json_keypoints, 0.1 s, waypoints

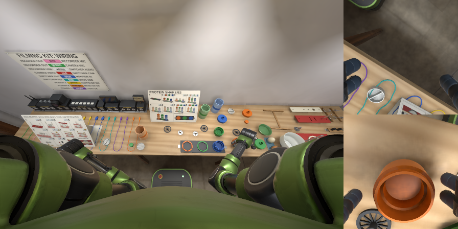R 368 -542 53, 0 0 -100, -31 95 0, 94, tips 0 -56 145, 12 55 146, -12 55 147. L 193 519 200, 0 0 -100, -48 88 0, 95, tips 0 57 145, 12 -56 146, -12 -56 146. Base. Camera 100 0 955, 50 0 -86, 0 -100 0
{"right": {"points": [368.5, -541.2, 173.5, 385.8, -596.1, 53.6, 350.9, -487.1, 53.3], "thumb": [0.0, -56.2, 145.3], "index": [11.5, 55.5, 146.5], "middle": [-11.5, 55.3, 146.6]}, "left": {"points": [193.3, 519.6, 320.3, 165.8, 569.9, 200.2, 221.1, 468.9, 200.4], "thumb": [0.0, 56.6, 145.4], "index": [11.5, -55.7, 146.4], "middle": [-11.5, -55.6, 146.4]}, "base": [0.0, 0.0, 0.000]}

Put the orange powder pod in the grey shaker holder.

{"right": {"points": [374.2, -540.0, 159.7, 388.1, -580.1, 39.5, 361.0, -498.5, 39.9], "thumb": [0.0, -40.2, 145.4], "index": [11.5, 39.8, 146.5], "middle": [-11.5, 39.9, 146.6]}, "left": {"points": [193.5, 519.7, 320.5, 165.6, 570.2, 200.4, 220.2, 468.3, 200.5], "thumb": [0.0, 56.8, 145.4], "index": [11.5, -56.0, 146.4], "middle": [-11.5, -56.0, 146.4]}, "base": [0.1, 0.1, 0.000]}
